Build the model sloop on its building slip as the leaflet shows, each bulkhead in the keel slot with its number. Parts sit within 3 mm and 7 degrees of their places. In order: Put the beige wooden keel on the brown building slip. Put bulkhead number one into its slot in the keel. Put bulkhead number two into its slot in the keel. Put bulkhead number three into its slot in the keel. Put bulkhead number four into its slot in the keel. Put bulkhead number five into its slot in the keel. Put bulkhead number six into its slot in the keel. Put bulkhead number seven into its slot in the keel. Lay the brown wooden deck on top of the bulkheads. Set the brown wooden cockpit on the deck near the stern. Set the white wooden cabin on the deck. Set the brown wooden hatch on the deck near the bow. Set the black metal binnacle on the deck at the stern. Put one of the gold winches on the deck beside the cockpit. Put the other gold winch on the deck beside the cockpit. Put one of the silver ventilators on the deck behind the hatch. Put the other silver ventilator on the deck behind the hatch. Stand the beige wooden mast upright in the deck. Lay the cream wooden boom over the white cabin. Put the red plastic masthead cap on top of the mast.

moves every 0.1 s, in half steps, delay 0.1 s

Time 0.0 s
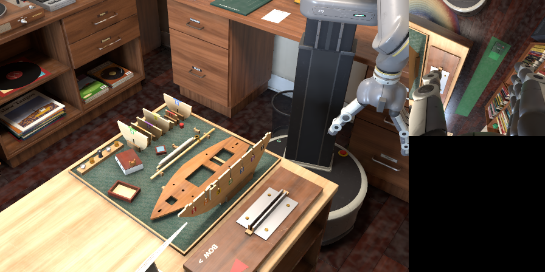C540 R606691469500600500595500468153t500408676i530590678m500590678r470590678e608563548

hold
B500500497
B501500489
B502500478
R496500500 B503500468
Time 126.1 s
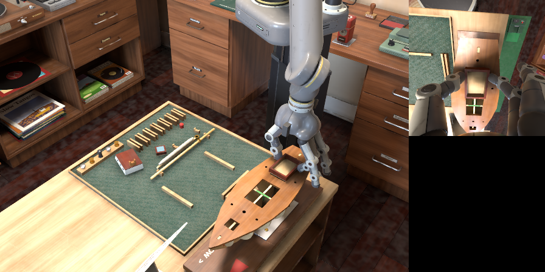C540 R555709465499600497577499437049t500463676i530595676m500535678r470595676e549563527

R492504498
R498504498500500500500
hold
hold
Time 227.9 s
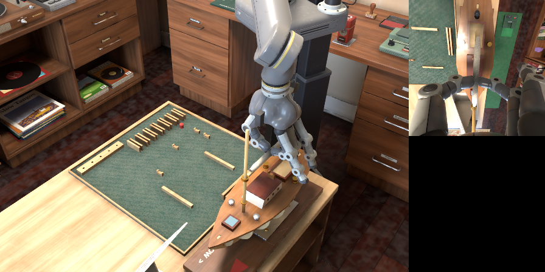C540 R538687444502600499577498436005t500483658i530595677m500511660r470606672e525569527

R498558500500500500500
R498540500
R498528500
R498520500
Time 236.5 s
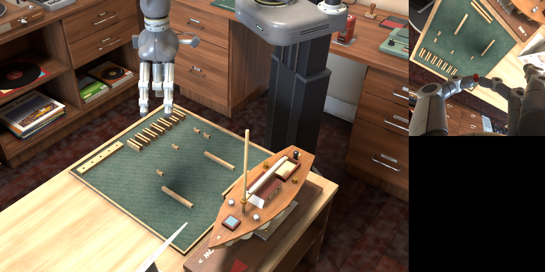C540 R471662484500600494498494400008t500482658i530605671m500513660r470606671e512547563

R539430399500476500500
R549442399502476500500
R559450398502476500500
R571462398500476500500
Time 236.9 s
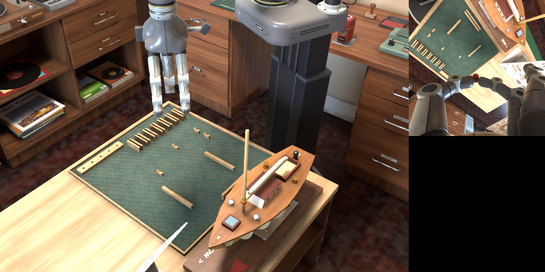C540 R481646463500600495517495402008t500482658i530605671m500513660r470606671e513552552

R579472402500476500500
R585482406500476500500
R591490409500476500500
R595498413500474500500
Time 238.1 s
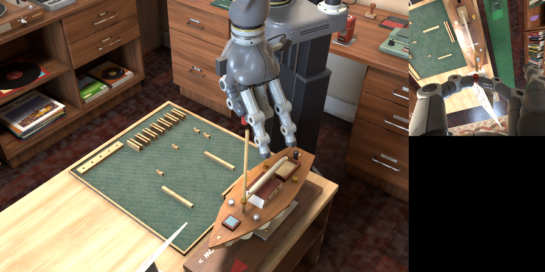C540 R520640424502600496550496414008t500482658i530605671m500513660r470606671e527573524

hold
hold
hold
hold
R498510494498500498500
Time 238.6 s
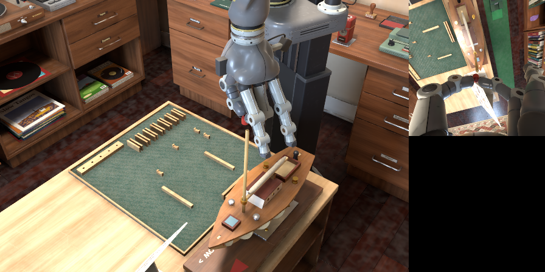C540 R520641424502600496550496414008t500482658i530605671m500513660r470606671e527572524

R502518494496500496500
R502520496
R500516500
R500512500
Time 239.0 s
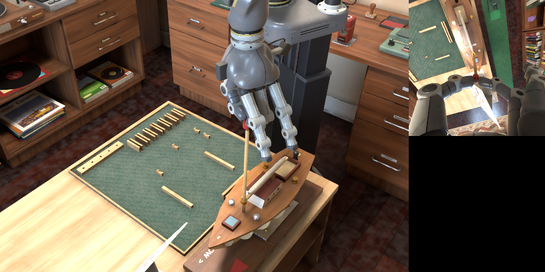C540 R521644424503600494550494414008t500482658i530605671m500513660r470606671e526572525

R498510498
R496508498
R496508498
R496506498
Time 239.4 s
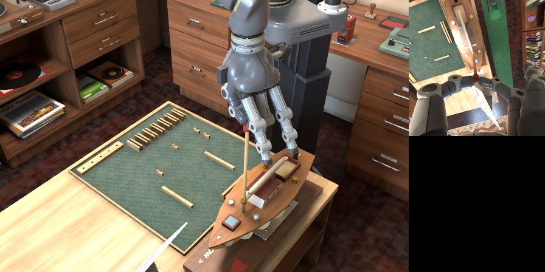C540 R521645424503600494550493414008t500482658i530605671m500513660r470606671e525572525

R498506498
R498508498
R498510498
R496508498
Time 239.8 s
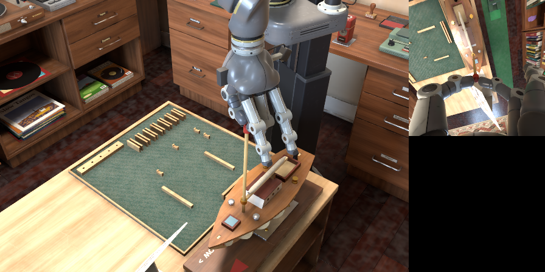C540 R521647424503600494550493414008t500482658i530605671m500513660r470606671e525572525

R496506498
hold
hold
hold
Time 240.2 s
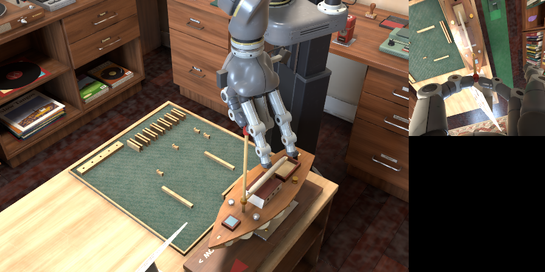C540 R521647424503600494550493414008t500482658i530605671m500513660r470606671e525572525

R498504500
R500506502498500500500
R500506502
R500504502
R498504500
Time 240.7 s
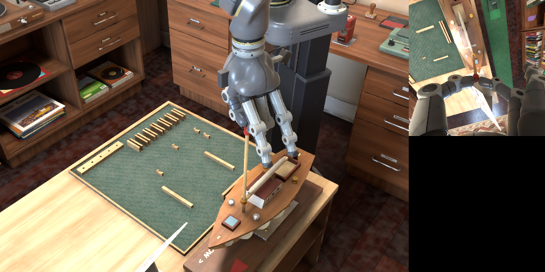C540 R521648425503600493550493414008t500482658i530605671m500513660r470606671e525571526

hold
hold
Rt500501500m500497499
R498502498t500500501m500499500
Rt500498500m500502500
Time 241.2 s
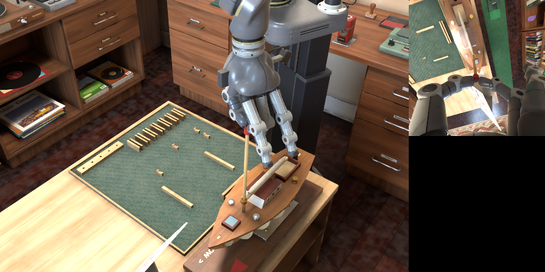C540 R521648425503600493550493414008t500482658i530605671m500513660r470606671e525570526

R496502498t500497500m500503500
R496500498t500495500m500505500
R496496498t500490500i500508495m500511500r500508495
R498480498t500484501i500513491m500518500r500513491
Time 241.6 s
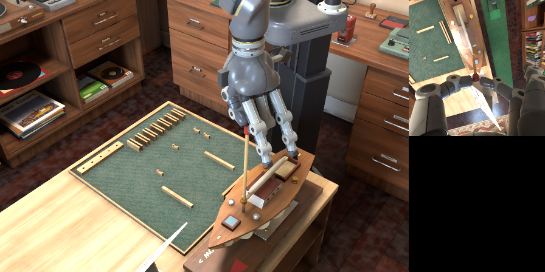C540 R521647425503600493550493414018t500477658i530607670m500518660r470607670e525570526

R502468502t500487501i500515490r500514490
R519478519i500511492m500509500r500511492
R541494535i500507494r500507494
R557500548t500499500
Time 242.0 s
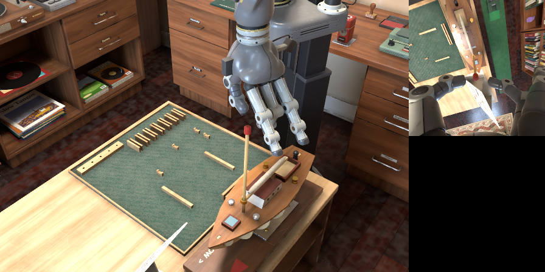C540 R526643429503600493550492414045t500465659i530622659m500533660r470622659e527564530

R562500556t500500499i500502498r500502498
R564502558
R562502556
R553502546
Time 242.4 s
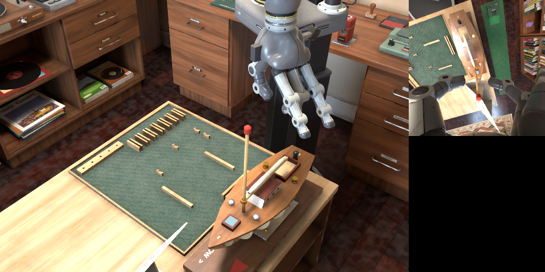C540 R541642441503600493550492414045t500465658i530624657m500533660r470624657e531553541

R537502533
R516502516
hold
hold
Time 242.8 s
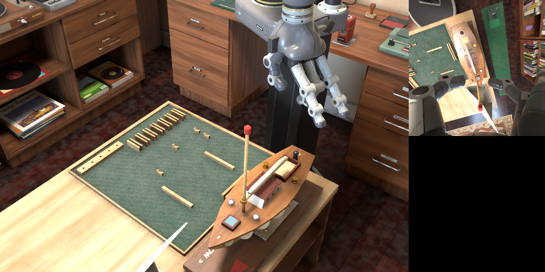C540 R546642446503600493550493414045t500465658i530624657m500533660r470624657e533550545

hold
hold
hold
hold
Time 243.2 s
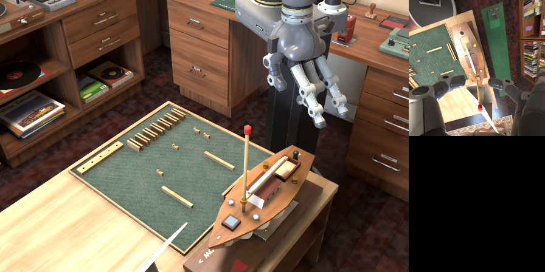C540 R546642446503600493550493414045t500465658i530624657m500533660r470624657e533550544

hold
hold
hold
hold
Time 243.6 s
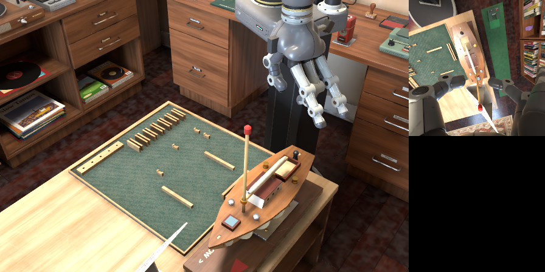C540 R546642446503600493550493414045t500465658i530624657m500533660r470624657e533550544

done
